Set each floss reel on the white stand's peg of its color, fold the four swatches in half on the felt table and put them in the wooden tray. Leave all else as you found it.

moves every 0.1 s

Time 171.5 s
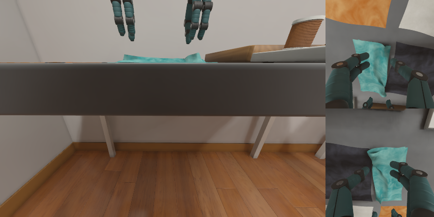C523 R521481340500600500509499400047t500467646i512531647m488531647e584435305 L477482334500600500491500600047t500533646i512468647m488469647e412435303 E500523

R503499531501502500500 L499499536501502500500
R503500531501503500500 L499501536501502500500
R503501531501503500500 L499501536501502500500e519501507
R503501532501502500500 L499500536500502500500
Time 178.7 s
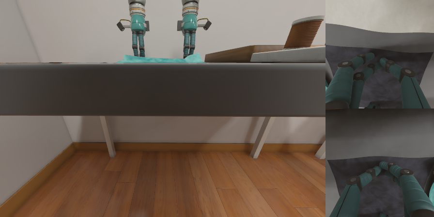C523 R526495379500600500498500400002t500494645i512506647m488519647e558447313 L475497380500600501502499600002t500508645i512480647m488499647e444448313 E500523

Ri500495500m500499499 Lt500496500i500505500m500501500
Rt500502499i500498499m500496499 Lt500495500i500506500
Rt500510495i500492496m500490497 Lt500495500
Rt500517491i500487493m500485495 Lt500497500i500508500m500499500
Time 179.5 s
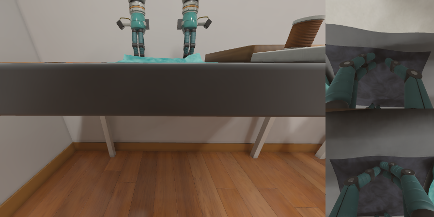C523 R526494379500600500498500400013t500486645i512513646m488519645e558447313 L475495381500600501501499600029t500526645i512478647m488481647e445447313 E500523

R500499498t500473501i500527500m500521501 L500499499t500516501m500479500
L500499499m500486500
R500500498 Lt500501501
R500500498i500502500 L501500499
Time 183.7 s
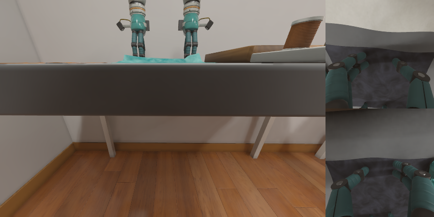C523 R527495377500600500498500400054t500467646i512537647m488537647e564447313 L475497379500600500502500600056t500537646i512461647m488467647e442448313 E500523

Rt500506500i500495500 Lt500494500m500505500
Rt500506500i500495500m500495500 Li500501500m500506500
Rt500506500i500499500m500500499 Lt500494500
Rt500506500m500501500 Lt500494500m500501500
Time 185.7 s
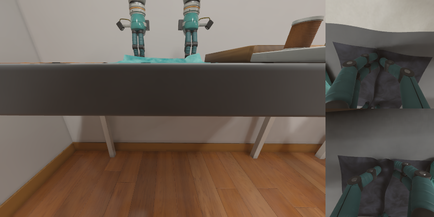C523 R527495377500600500497500400025t500495646i512538647m488536646e564447313 L476497378500600500502500600002t500508646i512487647m488490647e441447313 E500523

R500501501t500513492i500488498m500488498 Lt500495500i500505500
Rt500518489i500481497m500482497 Lt500495500i500505500
Rt500516491i500484497m500484497 Lt500499499i500506499
Rt500510495i500488497m500488497 L500504501t500492496i500507497m500508497
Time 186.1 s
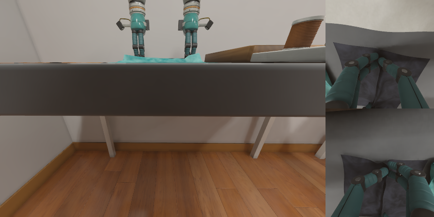C523 R527495377500600500497500400000t500510638i512524645m488524645e564447313 L475497378500600500502500600000t500505647i512489648m488490648e441447313 E500523

Ri500491498m500490498 Lt500484491i500514494m500514494
Ri500490498 Lt500477487i500519491m500519491
Ri500491498m500489497
Ri500491498
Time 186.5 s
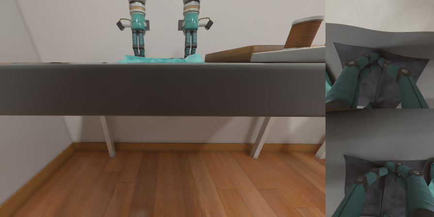C523 R526495377500600500497500400000t500509640i512520644m488521645e564447313 L476497378500600500502500600000t500503645i512490647m488491647e441447313 E500523

Rm500490497
hold
R501501500m500490497
R501502500
R500503501 L500502501
R500503501
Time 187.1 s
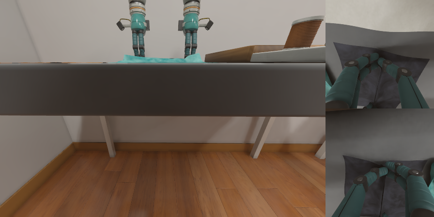C523 R526496377500600500497500400000t500509640i512520645m488521645e564447313 L476497378500600500502500600000t500503645i512490647m488491647e441447313 E500523

hold
hold
R501500501 L499500502
R500498501501500500500t500508495 L499497502501500500500
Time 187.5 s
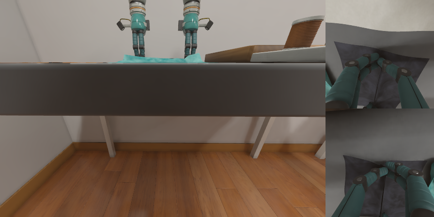C523 R527495377500600500497500400000t500509640i512520645m488521645e564447313 L476497379500600500502500600000t500503645i512491647m488491647e442447313 E500523

R500494501503500500500m500489497 L499494501503500500500
R500490500504500500500 L499490500504500500500
R500487500505500500500i500491497 L499487501504500500500
R501485502505500500500 L500485502505499500500
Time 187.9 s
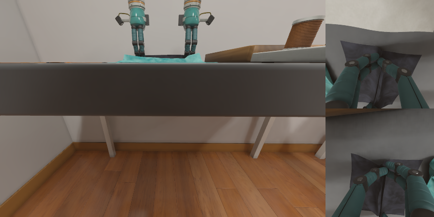C523 R526491377500600507497507400000t500509640i512520645m488521645e567445312 L476492379500600506502494600000t500503645i512491647m488492647e439445312 E500523

R501482503506499500500 L500483502506499500500
R500480504507499499500 L499482502507500500500
R500480505507500499500 L499481504507500500500
R500480506507500500500 L500481504507500500500
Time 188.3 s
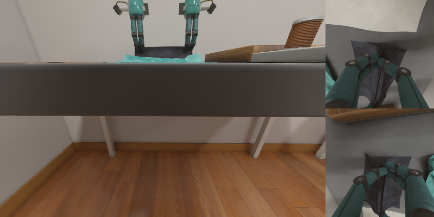C523 R526482380500599517498517401000t500509640i512520645m488521645e569440311 L476484381500599516502484599000t500503645i512491647m488492647e435440311 E500523

R501480507507500500500 L500481505508500500500
R501480507507500500500 L500481505508500500500
R500481508507499500500 L499481506507500499500
R500482509507499500500 L499482507507500499500
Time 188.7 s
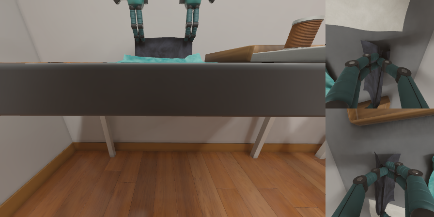C523 R527474383500596527499527404000t500510640i512520645m488521645e570436309 L475476384501596527502473596000t500503645i512491647m488492647e432436309 E500523

R500482511508500500500 L500482507507499500500
R500483511508500500500 L500483507507499500500
R500485510506500499500 L500484508507500500500
R500487510505500499500 L499486507506500500500
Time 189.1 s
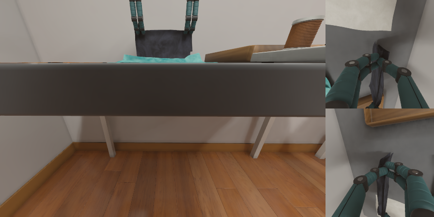C523 R526467388501593536499536407000t500509640i512520645m488521645e568433309 L476468387501593537501463593000t500503645i512491647m488492647e432433308 E500523

R500490509505500500500 L499489506504500500500
R501492507504499500500 L500492505504500500500
R501494505503500500500 L500494504503500500500
R500495503503500500500 L499495503502500500500
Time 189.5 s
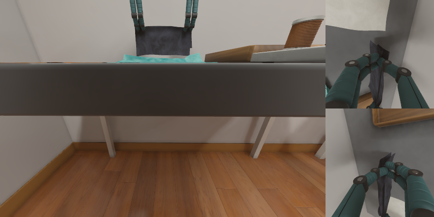C523 R527464390500591541499541409000t500509640i512520645m488521645e567432308 L475465389501591541501459591000t500503645i512491647m488492647e432432307 E500523

hold
L500499500
hold
R500500501
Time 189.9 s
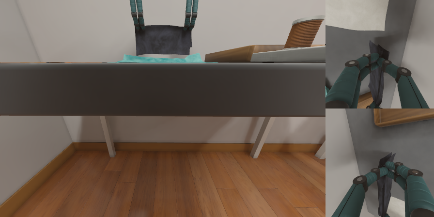C523 R527463391500591542499542409000t500509640i512520645m488521645e568432308 L475464389501591542502458591000t500503645i512491647m488492647e432432307 E500523

hold
R500500500
hold
hold
hold
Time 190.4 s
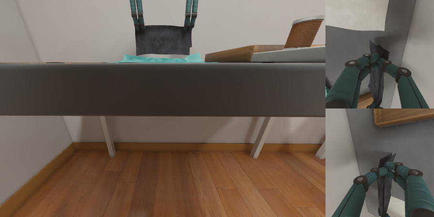C523 R526463391500591542499542409000t500509640i512520645m488521645e567432308 L475464389501591542502458591000t500503645i512491647m488492647e432432307 E500523

R500502499 L500502499501499500500
R500504498501500500500 L500504498
R501506496 L499506497502500500500
R501508495502500500500 L500507495
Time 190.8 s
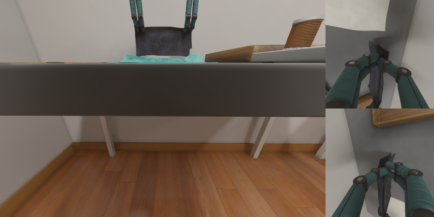C523 R527465390501590544499544410000t500510640i512520645m488521645e570433308 L475466388500590544501456590000t500502645i512491647m488492647e429432307 E500523

R500510493503500500500 L500510493502500500500
R501511491503500500500 L500511492503500500500
R500511490503500500500 L499511491504500500500
R500511490503500500500 L499511490503500500500
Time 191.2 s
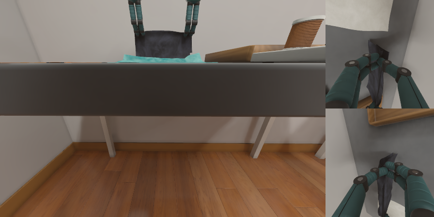C523 R526469386501588548499548412000t500509640i512520645m488521645e577434307 L475471384500588548501452588000t500502645i512491647m488492647e423433306 E500523

R500510490503500500500 L499511490503500500500
R501510490503500500500 L500510489503500500500
R500510489502500500500 L500510489503500500500
R500510489502500500500 L500510490503500500500
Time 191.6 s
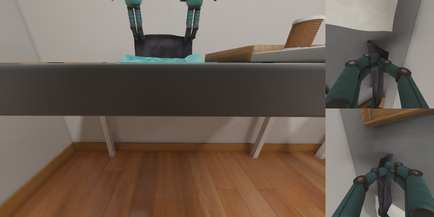C523 R526473382501585552499552415000t500509640i512520645m488521645e583435306 L476476380500585552501448585000t500502645i512491647m488492647e417434305 E500523

R500509489503500500500 L499510490503500500500
R501509489503500500500 L499509489503500500500
R501509488503499500500 L500509488503500500500
R501509488503499500500e510498495 L500509489503500500500
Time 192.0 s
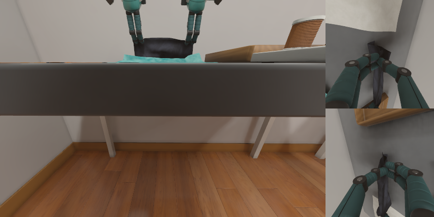C523 R527477377501583556499556417000t500510640i512520645m488521645e588436304 L476480375501583556501444583000t500502645i512491647m488492647e412435303 E500523

R500509488503500500500 L500510488503500500500e491500496
R500508489503500500500 L499509488503500500500e492499496
R500508488503500500500 L499508488503500500500e492499496
R500508488503500500500 L499509489503500500500
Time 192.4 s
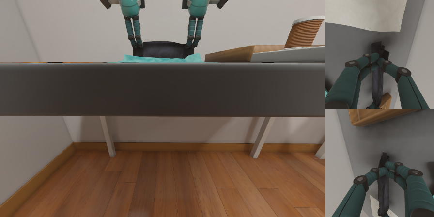C523 R527481372501580560499560420000t500509640i512520645m488520645e592436302 L476483370501580560501440580000t500502645i512491647m488492647e409435302 E500523

R500508488503500500500 L500509489503500500500
R500509488503500500500 L500509488503500500500
R501508488503500500500 L499509488503500500500
R501508488503500500500 L499509488503500500500
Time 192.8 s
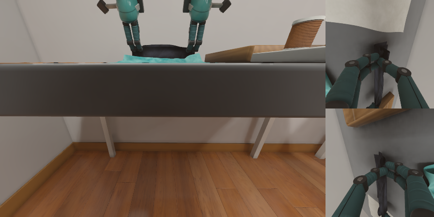C523 R526484367501577564499564423000t500510640i512520645m488521645e595437301 L476487365501577564501436577000t500502645i512491647m488492647e406437301 E500523

R500508490502500500500 L500508490503499500500
R500506492502500500500 L500506492503499500500
R501504494 L500504494
R501503496 L499503496
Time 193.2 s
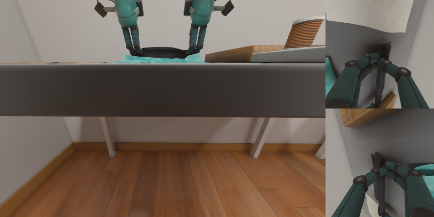C523 R527487364500575566499566425000t500509640i512520645m488521645e596438301 L476490361501575566501434575000t500502645i512491647m488492647e405438300 E500523

R500502498 L499502498
hold
hold
hold
Rt500503498i500493498m500491497 L500500500501500500500t500484490i500514493m500515493
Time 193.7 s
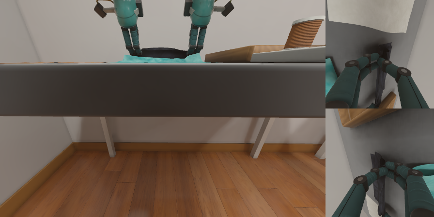C523 R526487363501575566499566425000t500509640i512520645m488521645e596438301 L476490361501575566501434575000t500502645i512491647m488492647e404438300 E500523

Rt500490503i500499500m500498500 L500499500t500500496i500501497m500501497
R501499500501500500500t500470505i500505501m500505501 Lt500520500i500487500m500486500
Rt500465505i500508501m500508501 Lt500526501i500481500m500480500
R500500500t500475502m500508501 Lt500524502i500482501m500481501
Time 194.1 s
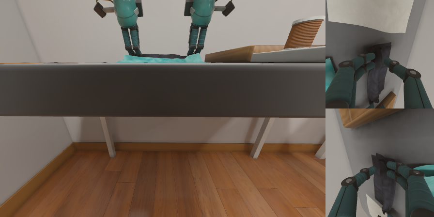C523 R527487363501574567499567426028t500480646i512525646m488525646e597438301 L475490361501574567501433574027t500522645i512478646m488478646e404438300 E500523

Rt500487500i500505501 Lt500512500m500490500
Rt500494500 Li500496500
Rt500497500
hold
Lt500499500
R499499500 L500499500
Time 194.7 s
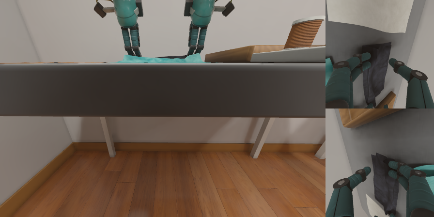C523 R527487363501574567499567426040t500471645i512528646m488528646e597438301 L476490361501574567501433574040t500529645i512472646m488472646e404438300 E500523

hold
R500499500 L500499500
R500499500 L500499500
hold
R500499500 L500499500
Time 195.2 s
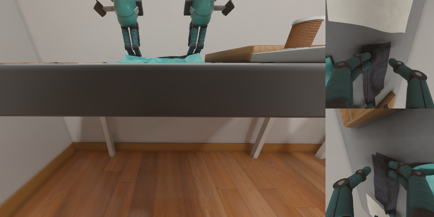C523 R526486363501574567499567426040t500471645i512528646m488528646e597438301 L476489361501574567501433574040t500529645i512472646m488472646e404438300 E500523

R500498499498500500500 L500498499498500500500
R501496498496500500500 L500497498496500500500
R500494497494500500500 L500495496494500500500
R500492495491500500500 L500492494491500500500
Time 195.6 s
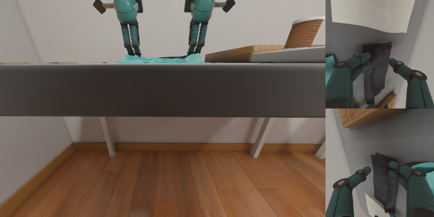C523 R527485362501578563499563422040t500471645i512528646m488528646e596437300 L476488360501578563501437578040t500529645i512472646m488472646e405437300 E500523

R500489494488500500500 L500488494488500500500
R500485496485500500500 L500486495485501500500
R500484498485500500500 L500485497484501501500
R500486500487500500500 L501486499486500501500e512491502
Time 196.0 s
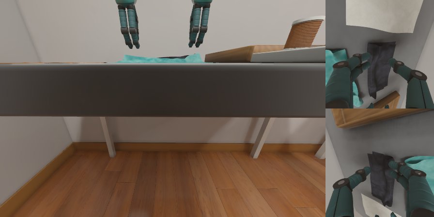C523 R527479360500589546499546411040t500471645i512528646m488528646e593434301 L475482358501589546501454589040t500529645i512472646m488472646e407434300 E500523

R500489501489500500500 L501489500489500500500e511492502
R500491501492500500500 L500492500492500500500
R499495500496500500500 L500495500495500500500
hold
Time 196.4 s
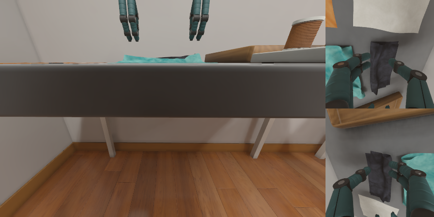C523 R526476360500594534499534406040t500471645i512528646m488528646e590433302 L476479357500594534501466594040t500529645i512472646m488472646e411432301 E500523

hold
hold
R500501503498500500500t500508500i500492500m500492500
R500503506496500500500t500512500i500488500m500489500
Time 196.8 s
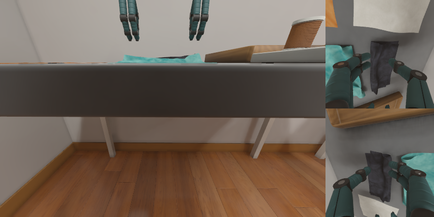C523 R526476360500594533499533406037t500473646i512527647m488526646e589433302 L476479357500594534501466594040t500529645i512472646m488472646e411432301 E500523

R499505509495500499500t500512500i500488500m500489500
R498506512494500500500t500505500i500496500m500496500
R497508515492500500500t500506498i500495499m500496499
R498510518490500500500t500503500i500497500m500497500
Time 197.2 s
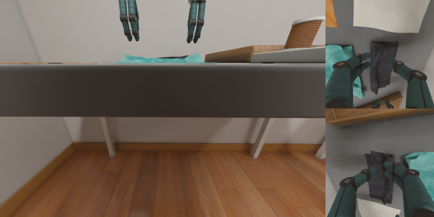C523 R526478364500597525499525403017t500483645i512517647m488517646e583435306 L476479358500594534501466594040t500529645i512472646m488472646e411432301 E500523

R497512518489500500500t500503500i500496500m500496500
R498514516489500500500m500497501
R498517513489500500500t500505498i500495499m500496499
R499519510490500500500t500513494i500490496m500491496
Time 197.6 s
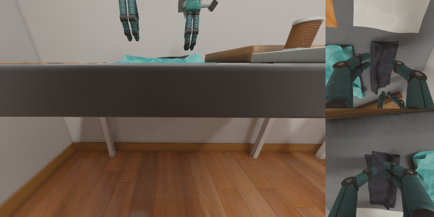C523 R525485371500600506500506400008t500487645i512512646m488513646e570440310 L476479358500594534501466594040t500529645i512472646m488472646e411432301 E500523

R499518506493500500500t500502499i500498499m500498499
R499517502t500495502i500503501m500502501
R500514500
R501512500m500502502
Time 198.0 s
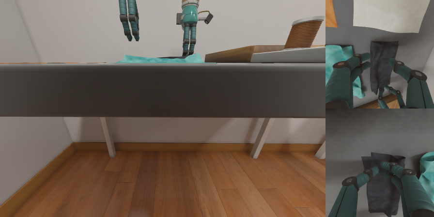C523 R524492373500600500500500400004t500489644i512510645m488511645e566444312 L476479358500594534501466594040t500529645i512472646m488472646e411432301 E500523

R500508500500500500500t500499501m500501501
R499504500
R499502500
R500501500
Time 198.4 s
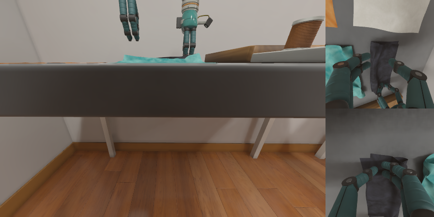C523 R524495373500600500500500400008t500487645i512512646m488512647e567445312 L476479358500594534501466594040t500529645i512472646m488472646e411432301 E500523

hold
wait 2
R500501500
hold
R500501500
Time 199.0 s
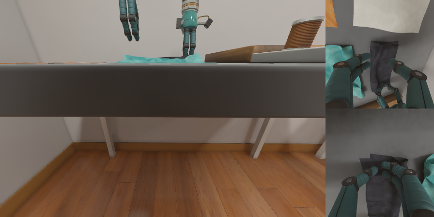C523 R524495373500600500500500400008t500487645i512512646m488512647e567446312 L476479358500594534501466594040t500529645i512472646m488472646e411432301 E500523

R500501500
R500502500
hold
R500502500
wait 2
R500502502
R500502504
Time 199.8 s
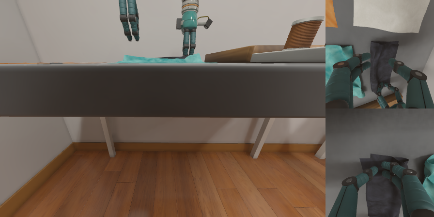C523 R524495373500600500500500400008t500487645i512512646m488512646e567446313 L476479358500594534501466594040t500529645i512472646m488472646e411432301 E500523

R499502505t500499500
R499502506
R499502506
R499502506m500499500
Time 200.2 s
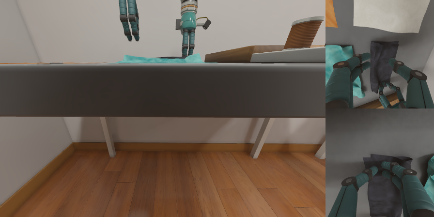C523 R524495375500600499500499400009t500487645i512512646m488513647e564446313 L476479358500594534501466594040t500529645i512472646m488472646e411432301 E500523

R499502506
R499501506
R499501506
R499502507
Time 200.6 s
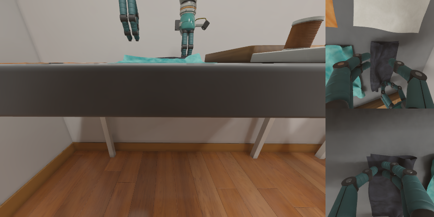C523 R523495377500600499500499400009t500487645i512512646m488513647e560447313 L476479358500594534501466594040t500529645i512472646m488472646e411432301 E500523

R499501507m500498500
R499501506
R499501505
hold
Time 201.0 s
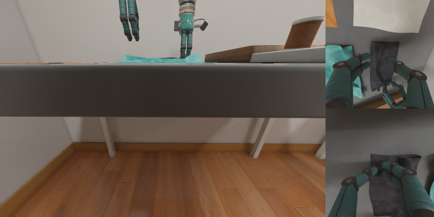C523 R523495379500600499500499400008t500487645i512512646m488511646e555448313 L476479358500594534501466594040t500529645i512472646m488472646e411432301 E500523

hold
hold
R500499500t500491500i500509500m500510500 L500500504498500500500t500510500i500491500m500491500
R500495500t500483500i500518500m500521500 L500501507496500500500t500512500i500488500m500488500
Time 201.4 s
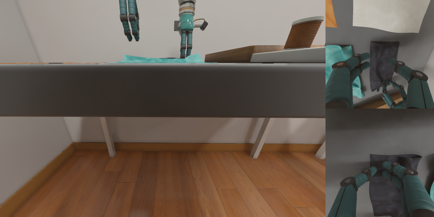C523 R523495380500600500500500400017t500482645i512516646m488516646e555447313 L476479359500595532501468595049t500533645i512468646m488468646e412432301 E500523

R500491501t500476500i500524500m500528499 L500502511494500500500
R500488500t500480500i500521500m500521500 L500503514493500500500
R500485499i500513500 L501503517491500500500
R501483498m500504500 L501503520490500500500
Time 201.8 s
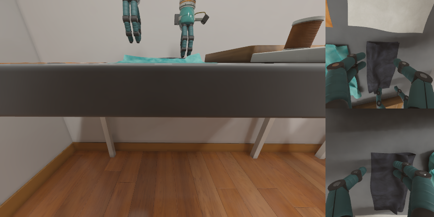C523 R523490379500600500500500400061t500461645i512538646m488539647e553445313 L476480364500598522501478598063t500540645i512460646m488460646e418434305 E500523

R502483496500501499500 L502503521490500500500
R503484494 L502504520489500500500
R504487493 L501504518490500500500
R504489493 L501503516492500500500
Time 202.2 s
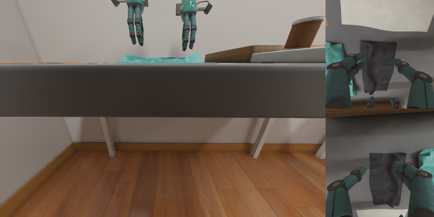C523 R524483377501600500499500400064t500459645i512540646m488540646e556441312 L476482373500600504501495600063t500540645i512460646m488460646e432437309 E500523

R503492494 L500502512495500501500
R501495495 L500502508496500501500
R500498497
R500499499 L500500502500500500500
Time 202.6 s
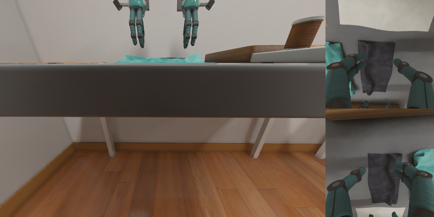C523 R525481375501600500499500400064t500459645i512540646m488540646e559440311 L476482376500600499501501600063t500540645i512460646m488460646e444439311 E500523

hold
R500500500501500500500 L500500500
hold
hold
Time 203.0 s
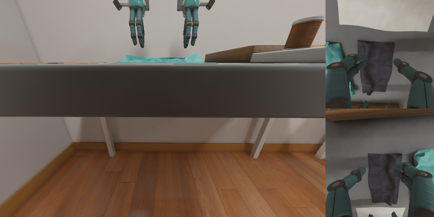C523 R525481375501600501499501400064t500459645i512540646m488540646e560439311 L476482376500600500501500600063t500540645i512460646m488460646e443439311 E500523

hold
B500502500
B500506500
B500511500
B500515500
